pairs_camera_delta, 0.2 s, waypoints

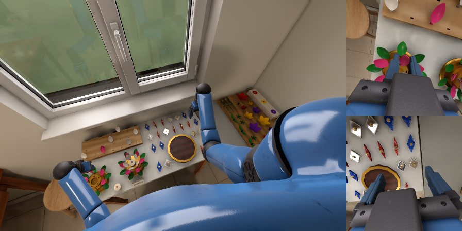R 160 -10 898, 0 56 83, 94 -27 18, 94. L -482 309 779, -10 35 93, 91 -34 22, 24. Base. Camera 1705, 0 -56 -83

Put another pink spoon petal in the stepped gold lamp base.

R: position x=+0 y=+0 z=+1 | L: position x=-3 y=+11 z=+5 rotation rx=-0.3 ry=-0.3 rz=-0.1 grip=-2
